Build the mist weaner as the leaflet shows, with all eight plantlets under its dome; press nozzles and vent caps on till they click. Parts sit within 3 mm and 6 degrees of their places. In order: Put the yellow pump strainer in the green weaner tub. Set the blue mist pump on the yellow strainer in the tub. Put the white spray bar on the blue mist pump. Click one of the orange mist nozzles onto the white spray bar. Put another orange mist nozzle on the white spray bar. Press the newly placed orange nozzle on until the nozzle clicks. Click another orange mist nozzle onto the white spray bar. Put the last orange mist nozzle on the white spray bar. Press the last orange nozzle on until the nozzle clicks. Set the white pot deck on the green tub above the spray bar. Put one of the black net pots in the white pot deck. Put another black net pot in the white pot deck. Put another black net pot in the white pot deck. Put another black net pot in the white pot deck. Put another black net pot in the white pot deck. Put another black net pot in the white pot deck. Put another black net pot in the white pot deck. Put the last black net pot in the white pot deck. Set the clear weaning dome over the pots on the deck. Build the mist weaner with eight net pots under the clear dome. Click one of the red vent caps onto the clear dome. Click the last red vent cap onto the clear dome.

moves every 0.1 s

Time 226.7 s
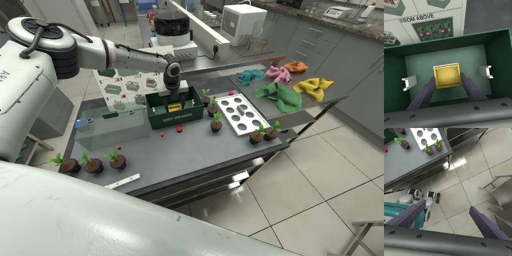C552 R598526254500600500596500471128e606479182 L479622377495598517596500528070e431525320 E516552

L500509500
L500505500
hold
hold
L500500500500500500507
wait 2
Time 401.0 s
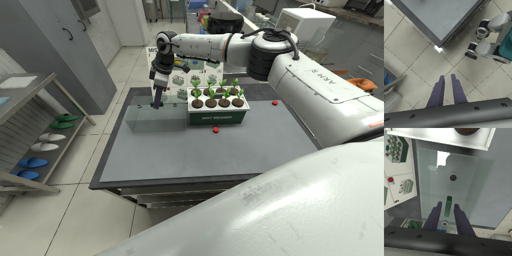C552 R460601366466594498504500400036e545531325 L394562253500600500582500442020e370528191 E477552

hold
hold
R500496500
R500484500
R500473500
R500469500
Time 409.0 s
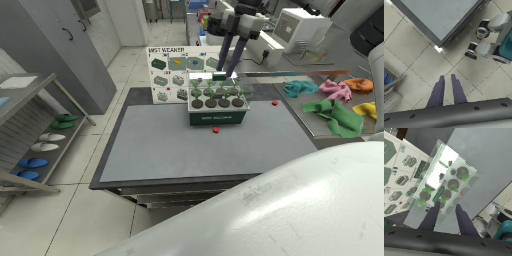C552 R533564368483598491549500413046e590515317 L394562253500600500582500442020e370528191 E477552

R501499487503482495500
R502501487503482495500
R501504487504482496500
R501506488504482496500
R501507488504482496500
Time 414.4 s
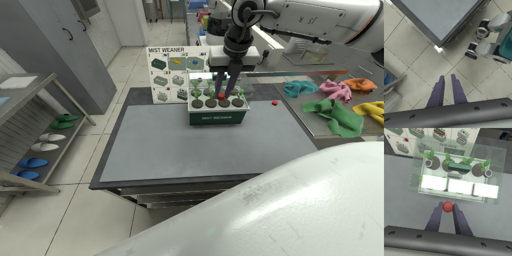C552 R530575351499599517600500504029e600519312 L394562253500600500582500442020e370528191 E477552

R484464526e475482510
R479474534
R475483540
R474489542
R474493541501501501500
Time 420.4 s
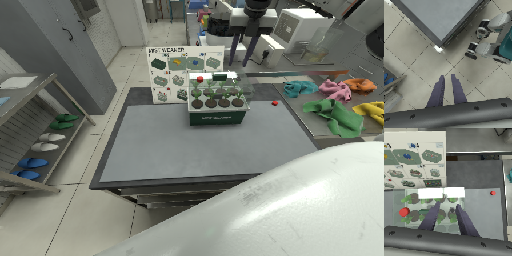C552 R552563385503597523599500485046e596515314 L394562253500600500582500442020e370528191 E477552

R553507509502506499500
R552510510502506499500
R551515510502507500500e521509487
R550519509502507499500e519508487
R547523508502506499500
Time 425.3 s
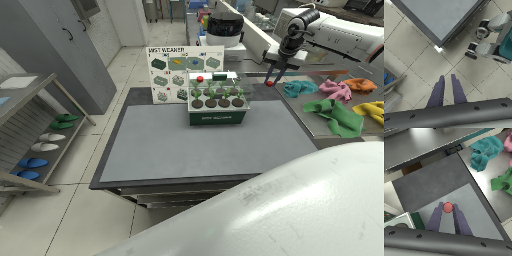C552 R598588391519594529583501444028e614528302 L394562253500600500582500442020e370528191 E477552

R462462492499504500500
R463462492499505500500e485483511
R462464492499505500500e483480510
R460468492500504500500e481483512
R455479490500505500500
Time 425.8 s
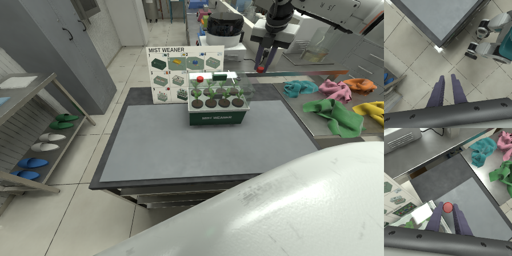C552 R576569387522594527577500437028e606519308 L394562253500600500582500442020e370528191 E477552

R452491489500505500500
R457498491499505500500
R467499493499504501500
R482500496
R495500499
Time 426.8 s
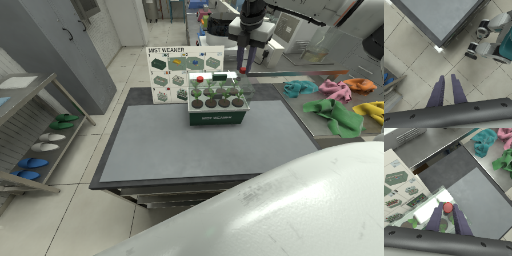C552 R557568382523594525573500432028e595516314 L394562253500600500582500442020e370528191 E477552

R489509490
R493514493
R497510496
R499503499
hold
hold
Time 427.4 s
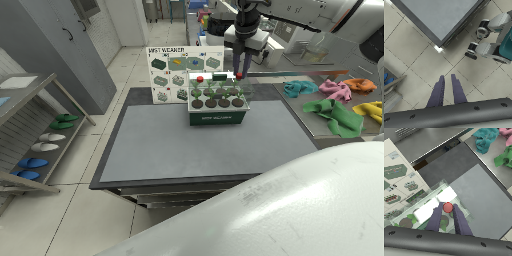C551 R554572379523594524573500432028e596517315 L394562253500600500582500442020e370528191 E477552

R499502500
R499504500
R500504500
R500504500
R500506500
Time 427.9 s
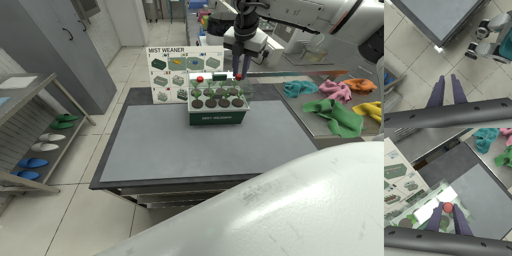C551 R554573380524594525573500431028e596518315 L394562253500600500582500442020e370528191 E477552

R500508500
R500510500
R500508500
R500507500
R500509500
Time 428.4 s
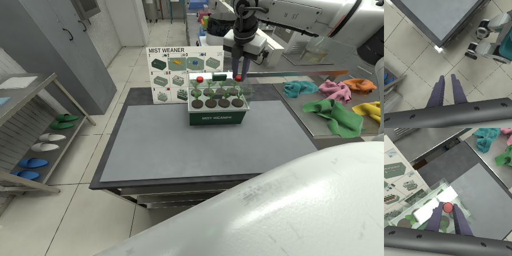C551 R554575380524594525573500431028e596519315 L394562253500600500582500442020e370528191 E477552

R500510500
R500511500
R499513500
R499514500
R500515500
R500516500
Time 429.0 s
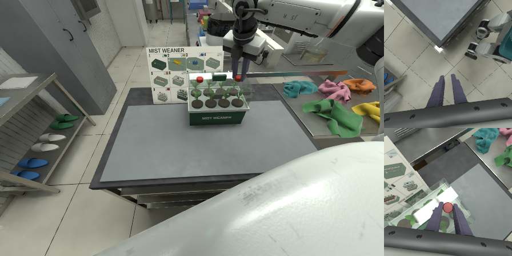C551 R554575380524593526573500431028e596519316 L394562253500600500582500442020e370528191 E477552

hold
hold
R500509500
R500503500
R499501500
R499500500499500501510
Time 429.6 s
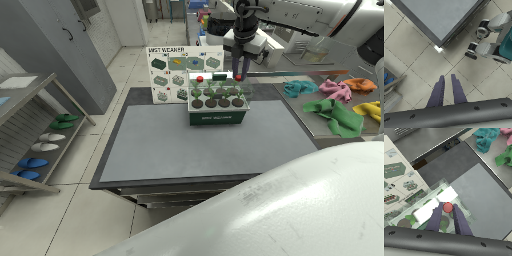C552 R554575379524594525573500431028e596518315 L394562253500600500582500442020e370528191 E477552

R499500500500500500508
hold
hold
hold
hold
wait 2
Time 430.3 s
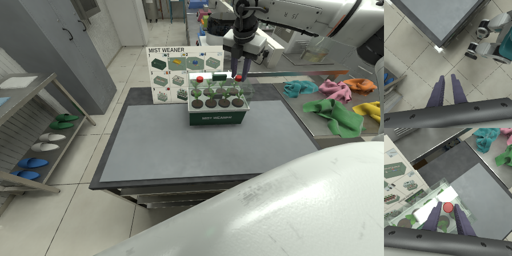C552 R554575379524594525573500431036e596518315 L394562253500600500582500442020e370528191 E477552

R500488500
R501477497e499489498
R501472485498500502500e505487494
R501472472496500503540
R501476462496500504540
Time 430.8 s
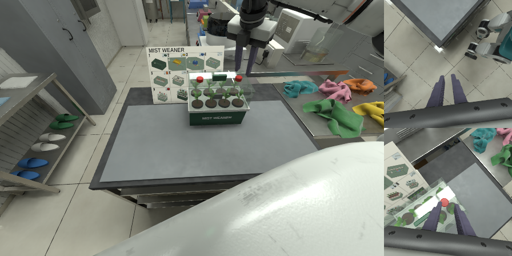C552 R554564373521595523573500432036e598514312 L394562253500600500582500442020e370528191 E477552

R502482456495500504540
R502485454494500505540
R502486455494500505540
R502489462495500504540
R501492472496500502500e510496490
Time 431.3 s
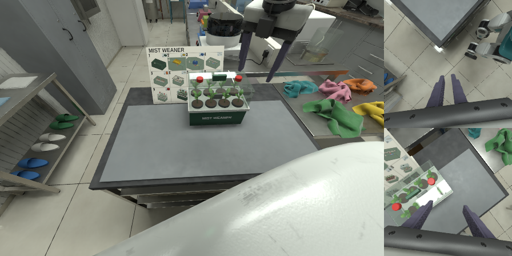C551 R555555350513598515573501432099e608514305 L394562253500600500582500442020e370528191 E477552

R500496485
R500499495
hold
hold
hold
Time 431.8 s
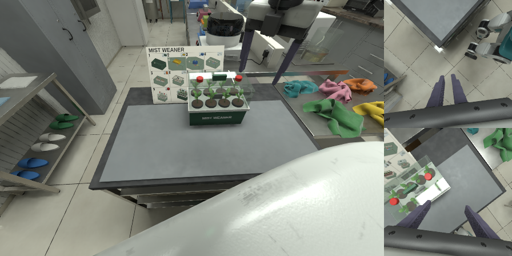C552 R555554346512598513573500432100e609513304 L394562253500600500582500442020e370528191 E477552

hold
R500500500
hold
hold
hold
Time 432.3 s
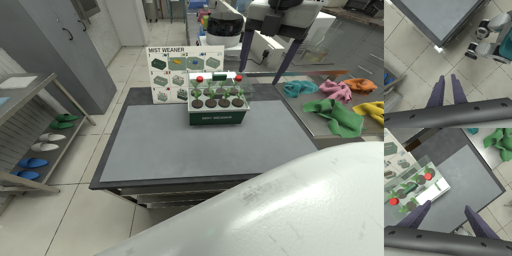C552 R555554346512598513573500432100e609513304 L394562253500600500582500442020e370528191 E477552

hold
hold
hold
hold
hold
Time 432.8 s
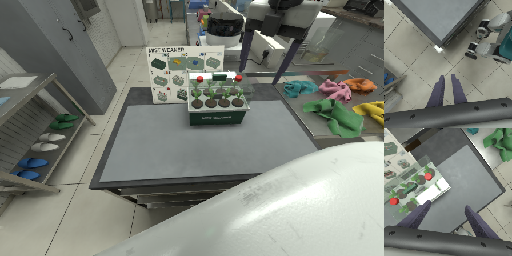C552 R555554346512598513573500432100e609513304 L394562253500600500582500442020e370528191 E477552

done
